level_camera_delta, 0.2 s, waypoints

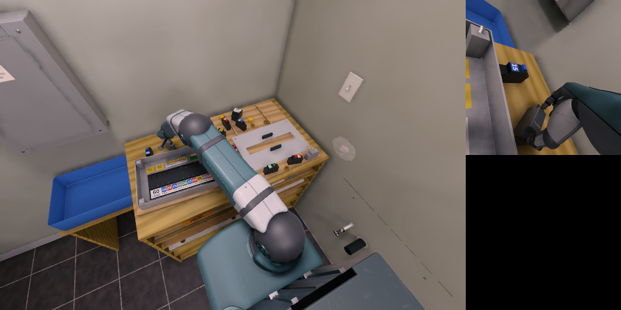R -358 809 671, 10 99 13, -78 0 63, 36, tips 15 11 124, 16 82 126, 6 43 75. Base. Head -24 54. Camera 870, 0 81 59, 100 0 0

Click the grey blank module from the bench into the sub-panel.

R500500500500500500493t500506500i500495500m500500500 B500500500 E500500
